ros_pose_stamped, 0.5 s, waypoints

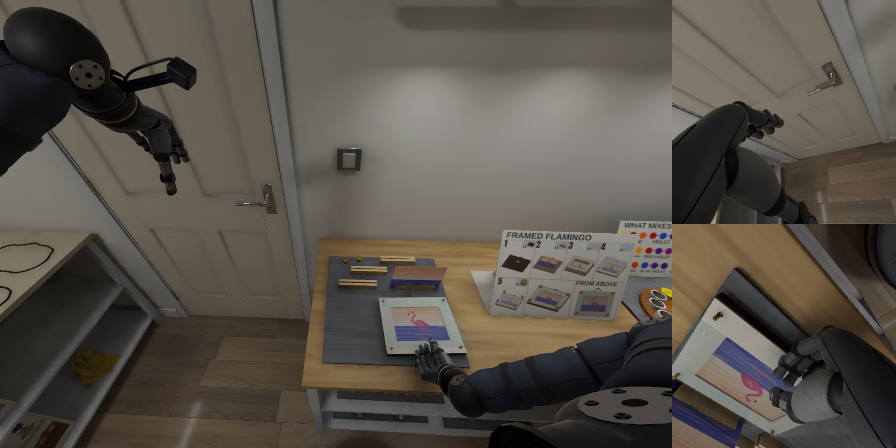R 352 -377 71, 94 -23 -25, -25 3 -97, 7, tips 16 40 124, 22 63 124, 5 61 125, -12 60 122, -28 61 109. L 609 143 580, 0 0 -100, -100 0 0, 96, tips 15 12 123, 21 -106 124, 4 -106 125, -13 -107 122, -28 -104 102. Base. Camera 131 -24 816, 72 -21 -66, -28 -96 0
right_pose: {position: {x: 0.3515, y: -0.3769, z: 0.0709}, orientation: {x: -0.498, y: 0.615, z: -0.486, w: 0.370}}
right_gripper: {position: 0.0075}
right_thumb: {thumb_x: 0.0161, thumb_y: 0.0396, thumb_z: 0.1236}
right_index: {index_x: 0.0219, index_y: 0.0629, index_z: 0.1245}
right_middle: {middle_x: 0.0051, middle_y: 0.0613, middle_z: 0.1250}
right_ring: {ring_x: -0.0122, ring_y: 0.0598, ring_z: 0.1217}
right_little: {little_x: -0.0275, little_y: 0.0613, little_z: 0.1088}
left_pose: {position: {x: 0.6092, y: 0.1425, z: 0.5804}, orientation: {x: 0.707, y: -0.707, z: 0.000, w: 0.000}}
left_gripper: {position: 0.0960}
left_thumb: {thumb_x: 0.0151, thumb_y: 0.0120, thumb_z: 0.1231}
left_index: {index_x: 0.0211, index_y: -0.1057, index_z: 0.1242}
left_middle: {middle_x: 0.0040, middle_y: -0.1062, middle_z: 0.1253}
left_ring: {ring_x: -0.0125, ring_y: -0.1069, ring_z: 0.1215}
left_little: {little_x: -0.0281, little_y: -0.1044, little_z: 0.1022}
base: {forward: 0.0000, left: 0.0000, turn_left: 0.000}

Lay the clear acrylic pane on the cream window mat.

right_pose: {position: {x: 0.3462, y: -0.3737, z: 0.0578}, orientation: {x: -0.508, y: 0.668, z: -0.433, w: 0.329}}
right_gripper: {position: 0.0045}
right_thumb: {thumb_x: 0.0161, thumb_y: 0.0397, thumb_z: 0.1237}
right_index: {index_x: 0.0214, index_y: 0.0582, index_z: 0.1244}
right_middle: {middle_x: 0.0051, middle_y: 0.0603, middle_z: 0.1248}
right_ring: {ring_x: -0.0122, ring_y: 0.0577, ring_z: 0.1207}
right_little: {little_x: -0.0276, little_y: 0.0606, little_z: 0.1088}
left_pose: {position: {x: 0.6091, y: 0.1426, z: 0.5804}, orientation: {x: 0.707, y: -0.707, z: 0.000, w: 0.000}}
base: {forward: -0.0001, left: 0.0000, turn_left: 0.000}
